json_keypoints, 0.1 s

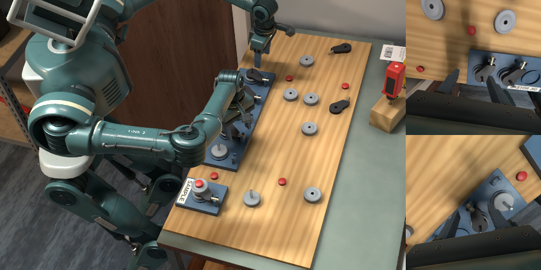R 445 29 82, 3 -3 -100, -75 -66 -1, 63. L 513 327 112, -10 5 -99, -38 -92 -1, 63. Base. Camera 598 -1096 1390, -15 64 -75, 99 9 -12
{"right": {"points": [440.4, 32.6, 202.1, 475.7, 56.9, 82.5, 413.4, 1.7, 81.9]}, "left": {"points": [524.1, 320.6, 231.3, 496.9, 288.4, 111.6, 528.4, 364.9, 112.4]}, "base": [0.0, 0.0, 0.000]}

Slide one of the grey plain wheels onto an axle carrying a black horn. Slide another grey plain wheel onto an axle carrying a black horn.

{"right": {"points": [481.3, -4.3, 201.3, 520.4, 15.8, 82.2, 462.6, -44.1, 82.1]}, "left": {"points": [561.0, 353.2, 235.8, 559.8, 311.7, 115.8, 578.1, 392.4, 116.3]}, "base": [0.1, 0.0, 0.000]}
